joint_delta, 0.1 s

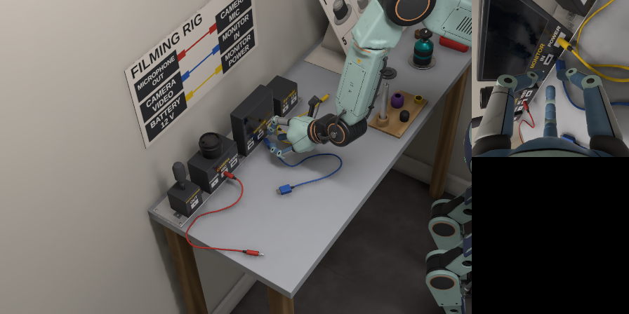R joints -24 43 117 -125 49 -15, 550 100 64, 76 -31 -58, -53 22 -82, 25, tips 0 -21 146, 18 10 146, -17 10 146. Torso joints 280. Base. Camera 233 1287 1309, 24 -64 -73, -96 -25 -9

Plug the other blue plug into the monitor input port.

R494508486533505487501t500500500i500500500m499501500 B500500500
